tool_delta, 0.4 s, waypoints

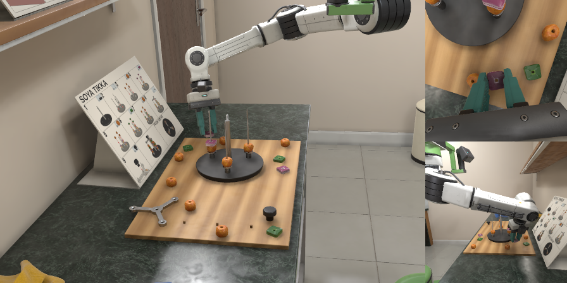R -50 608 1455, 10 92 -38, -97 0 -25, 27. Base. Camera 1494, -2 41 91, 100 6 0

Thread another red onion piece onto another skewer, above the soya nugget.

R603459456502501495497 B500500500
